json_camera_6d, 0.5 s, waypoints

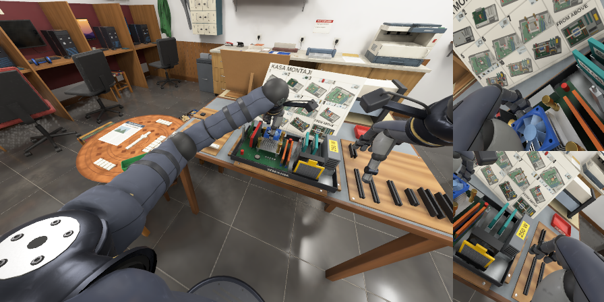R 332 22 367, 0 73 68, 44 -61 66, 96, tips 15 -12 123, 21 106 124, 4 106 125, -13 107 122, -28 104 102. L 188 -76 609, 0 73 68, -41 62 -67, 52, tips 15 -12 125, 23 -79 125, 6 -79 125, -10 -40 61, -21 -40 55. Base. Camera 1262, 0 -73 -68
{"right": {"position": [0.332, 0.022, 0.367], "rotation": [-0.899, -0.298, 0.322, 0.438, -0.610, 0.660], "gripper": 0.096, "thumb": [0.015, -0.012, 0.123], "index": [0.021, 0.106, 0.124], "middle": [0.004, 0.106, 0.125], "ring": [-0.013, 0.107, 0.122], "little": [-0.028, 0.104, 0.102]}, "left": {"position": [0.188, -0.076, 0.609], "rotation": [0.910, 0.282, -0.304, -0.415, 0.617, -0.669], "gripper": 0.052, "thumb": [0.015, -0.012, 0.125], "index": [0.023, -0.079, 0.125], "middle": [0.006, -0.079, 0.125], "ring": [-0.010, -0.040, 0.061], "little": [-0.021, -0.040, 0.055]}, "base": [0.000, 0.000, 0.000]}

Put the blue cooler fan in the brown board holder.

{"right": {"position": [0.332, 0.023, 0.368], "rotation": [-0.899, -0.298, 0.322, 0.438, -0.610, 0.660], "gripper": 0.096, "thumb": [0.015, -0.012, 0.123], "index": [0.021, 0.106, 0.124], "middle": [0.004, 0.106, 0.125], "ring": [-0.013, 0.107, 0.122], "little": [-0.028, 0.104, 0.102]}, "left": {"position": [0.187, -0.081, 0.605], "rotation": [0.910, 0.282, -0.303, -0.414, 0.617, -0.670], "gripper": 0.037, "thumb": [0.018, -0.049, 0.115], "index": [0.022, -0.060, 0.122], "middle": [0.006, -0.060, 0.120], "ring": [-0.010, -0.041, 0.058], "little": [-0.021, -0.041, 0.051]}, "base": [0.000, 0.000, 0.000]}
